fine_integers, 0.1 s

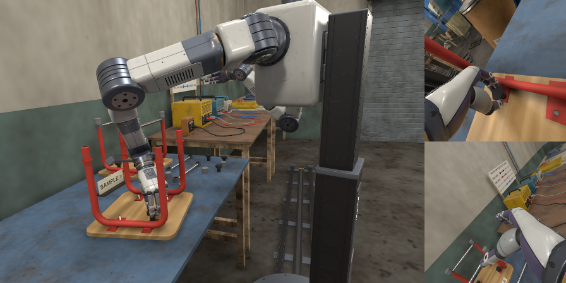R 569 -232 1190, 85 46 -25, 49 -86 11, 96, tips 15 -12 123, 21 106 124, 4 106 125, -13 107 122, -28 104 102. L 382 340 780, -1 0 -100, 93 -36 0, 24, tips 15 -26 124, 24 -66 126, 5 -65 126, -10 -41 57, -21 -41 52. Base. Camera -232 844 1201, 56 -79 -25, -82 -57 -4
56940,-23234,119019,-22065,-6885,-17659,9600,1494,-1202,12307,2112,10565,12424,394,10634,12532,-1255,10669,12162,-2811,10438,10222,38181,34018,78042,25868,17824,-100,2423,1473,-2625,12416,2366,-6629,12553,548,-6467,12595,-958,-4132,5700,-2147,-4122,5156,0,0,0

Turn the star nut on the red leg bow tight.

56968,-23190,119020,-22069,-6892,-17649,9600,1492,-1200,12307,2112,10562,12425,393,10631,12533,-1256,10666,12164,-2811,10436,10223,38410,34077,78042,26556,16800,37,967,1473,-3525,12216,2266,-6129,12453,548,-5967,12395,-958,-4232,5700,-2112,-4128,5135,-11,4,2
